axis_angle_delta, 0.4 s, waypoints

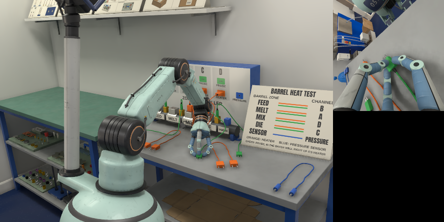R 403 26 817, -66 -38 -65, 56 32 -76, 15, tips 0 -8 146, 18 7 146, -18 7 146. Base. Camera -674 -780 1443, 70 64 -30, 66 -75 -7

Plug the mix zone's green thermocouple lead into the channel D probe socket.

position: 0.0 0.0 0.2; gripper: 0.0; thumb: 0.0 0.8 -0.5; index: -1.4 -0.3 -0.5; middle: 1.4 -0.4 -0.5
base: 0.0 0.0 0.0
